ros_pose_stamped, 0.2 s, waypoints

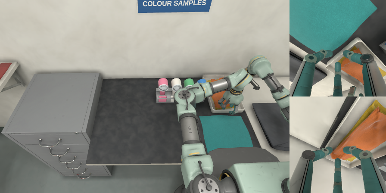R 671 -186 91, 35 2 -94, -1 100 2, 32, tips 0 -24 147, 21 12 147, -20 12 147. L 494 -90 83, 0 -13 -99, 34 93 -13, 32, tips 0 24 147, 20 -12 147, -21 -12 147. Base. Camera -50 390 892, 63 -1 -78, -4 -100 -2
right_pose: {position: {x: 0.6711, y: -0.1862, z: 0.0909}, orientation: {x: -0.005, y: 0.984, z: 0.009, w: 0.175}}
right_gripper: {position: 0.0320}
right_thumb: {thumb_x: 0.0000, thumb_y: -0.0240, thumb_z: 0.1466}
right_index: {index_x: 0.0212, index_y: 0.0124, index_z: 0.1468}
right_middle: {middle_x: -0.0203, middle_y: 0.0118, middle_z: 0.1469}
left_pose: {position: {x: 0.4938, y: -0.0896, z: 0.0830}, orientation: {x: 0.174, y: 0.983, z: -0.067, w: 0.010}}
left_gripper: {position: 0.0321}
left_thumb: {thumb_x: 0.0000, thumb_y: 0.0244, thumb_z: 0.1469}
left_index: {index_x: 0.0203, index_y: -0.0117, index_z: 0.1470}
left_middle: {middle_x: -0.0211, middle_y: -0.0121, middle_z: 0.1468}
base: {forward: 0.0000, left: 0.0000, turn_left: 0.000}

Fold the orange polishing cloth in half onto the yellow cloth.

right_pose: {position: {x: 0.7340, y: -0.1777, z: 0.0887}, orientation: {x: -0.157, y: 0.958, z: 0.039, w: 0.236}}
right_gripper: {position: 0.0319}
right_thumb: {thumb_x: 0.0000, thumb_y: -0.0235, thumb_z: 0.1466}
right_index: {index_x: 0.0212, index_y: 0.0125, index_z: 0.1468}
right_middle: {middle_x: -0.0199, middle_y: 0.0114, middle_z: 0.1469}
left_pose: {position: {x: 0.5413, y: -0.1404, z: 0.0796}, orientation: {x: 0.072, y: 0.994, z: -0.080, w: 0.026}}
left_gripper: {position: 0.0320}
left_thumb: {thumb_x: 0.0000, thumb_y: 0.0245, thumb_z: 0.1469}
left_index: {index_x: 0.0199, index_y: -0.0117, index_z: 0.1470}
left_middle: {middle_x: -0.0213, middle_y: -0.0120, middle_z: 0.1467}
base: {forward: 0.0000, left: -0.0001, turn_left: 0.000}
